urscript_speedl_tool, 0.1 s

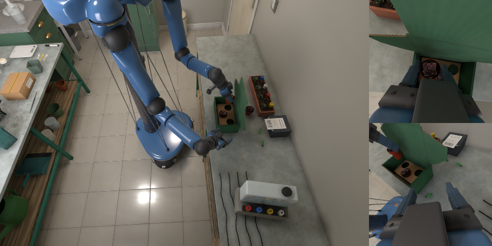R 181 1001 521, 58 57 58, 70 0 -71, 78. L 248 1000 794, 50 87 1, 1 0 -100, 55. Base. Camera 1161, -3 85 52, 100 4 0

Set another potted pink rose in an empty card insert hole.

speedl(in_tool([0.000, 0.000, 0.000, 0.00, 0.00, 0.00]), a=5) # right
rq_move(44) # right
speedl(in_tool([-0.061, 0.001, 0.116, 0.00, 0.00, 0.00]), a=5) # left
rq_move(113) # left
set_base([0.000, 0.000, 0.00])
